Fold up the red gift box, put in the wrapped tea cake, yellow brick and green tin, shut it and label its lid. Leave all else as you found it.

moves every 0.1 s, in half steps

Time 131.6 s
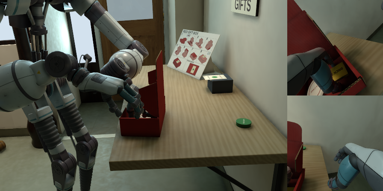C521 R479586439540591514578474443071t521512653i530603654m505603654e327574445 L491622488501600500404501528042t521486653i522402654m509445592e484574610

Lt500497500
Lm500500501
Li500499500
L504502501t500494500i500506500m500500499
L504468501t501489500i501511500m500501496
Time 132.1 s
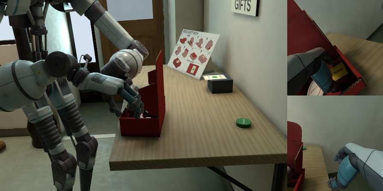C521 R479586439540591514578475443071t521512653i530603654m505603654e327574445 L491622488500600500404500528037t521481653i522403654m509446592e484574610

L502428500t501487499i501513499e519484491
L500398500t500503500i500496500m500500502e528474486
L495402509e526476489
L486436524e515486508
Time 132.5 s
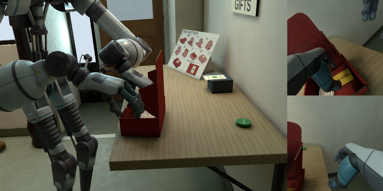C521 R479585439540591514578474443071t521512653i530603654m505603654e327574445 L491603489500600500404500528036t522481653i522402654m509446593e489570609

L489474523
hold
Lt500501500
hold
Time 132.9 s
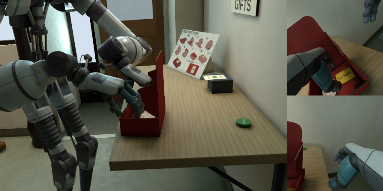C521 R479585439540591514578474443071t521512653i530603654m505603654e327574445 L490602491500600500404500528038t522482653i522401654m509446593e489569610

L495498507500500500500
R498500500 L481492532500502500500
R498500500 L467490560
L456494585500504500500e494500574
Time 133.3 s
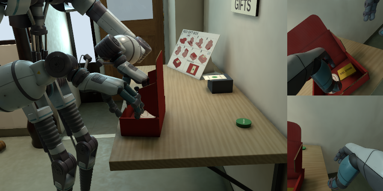C521 R479586439540591514578474443071t521512653i530603654m505603654e327574444 L485600499500600500404500529039t522483653i522401654m509446593e489570615

L456498599500504500500e493494592
R500500500 L467500608502504500500e492486604
L481500610502504500500e492476614
L498502613e495464624
